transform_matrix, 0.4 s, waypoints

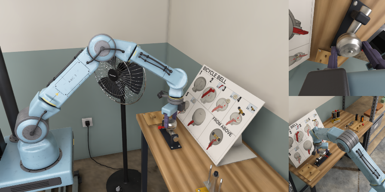R 642 -32 87, -1 0 -100, -80 -61 0, 56. Camera 281 -826 642, 24 86 -45, 96 -27 1
matrix: 0.606 -0.796 -0.008 0.642 -0.796 -0.606 0.004 -0.032 -0.008 0.004 -1.000 0.087; gripper: 0.056

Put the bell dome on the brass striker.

matrix: -0.247 -0.969 -0.011 0.646 -0.969 0.247 0.005 -0.057 -0.002 0.012 -1.000 0.085; gripper: 0.047
